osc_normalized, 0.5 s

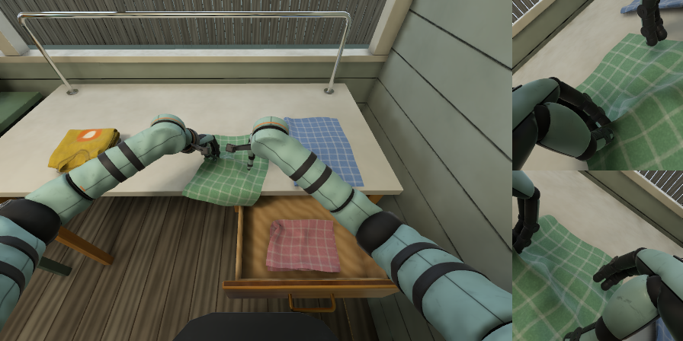R 574 18 904, 4 23 -97, 100 -5 3, 63, tips 12 2 105, 18 77 106, 3 77 106. L 593 132 878, -4 -21 -98, -97 23 -1, 0, tips 15 -36 102, 18 -48 104, 3 -48 104. Base. Head 0 43. Camera 142 1 1363, 64 0 -77, 0 -100 0

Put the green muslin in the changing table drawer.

[0.028, 0.077, -0.186, 0.044, 0.002, -0.265, -0.56, 0.000, 0.000, 0.000, 0.000, 0.000, 0.000, 0.000, 0.000, 0.000, 0.011, -0.002, -0.037, -0.084, 0.016, -0.252, 1.00, 0.000, 0.000, 0.000, 0.000, 0.000, 0.000, 0.000, 0.000, 0.000, 0.000, 0.000, 0.000, 0.000, 0.000]
